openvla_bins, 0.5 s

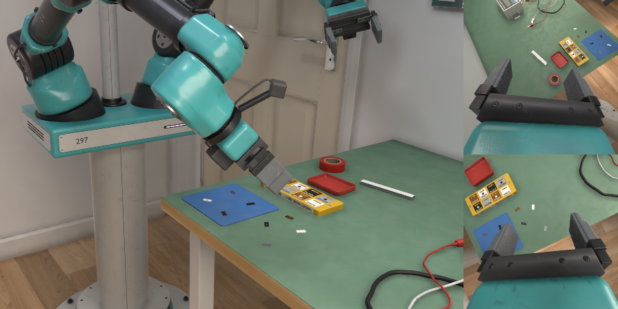R 56 24 837, 65 63 42, 30 30 -91, 94. L 286 -266 1194, 10 78 -62, -97 22 11, 94. Camera 442, 3 -94 -34

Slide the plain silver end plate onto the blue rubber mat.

136 159 139 126 81 127 255 128 128 128 128 128 128 255
